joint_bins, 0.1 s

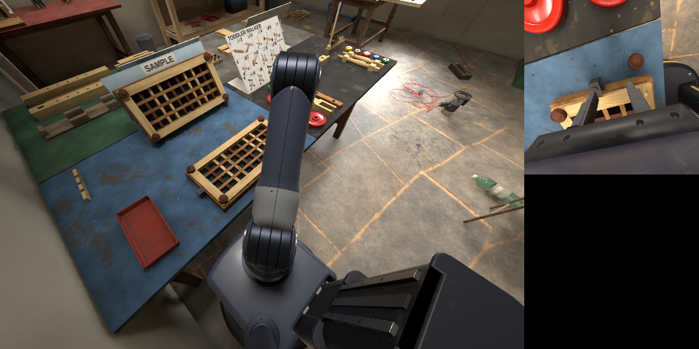R joints 57 53 56 0 71 -148, 376 -485 89, 0 1 -100, -100 -3 0, 50. Torso joints 410. Base. Head -46 56. Camera -10 100 664, 39 -41 -83, -72 -69 0

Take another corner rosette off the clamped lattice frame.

120 133 119 128 132 136 115 128 128 128 128 128 128
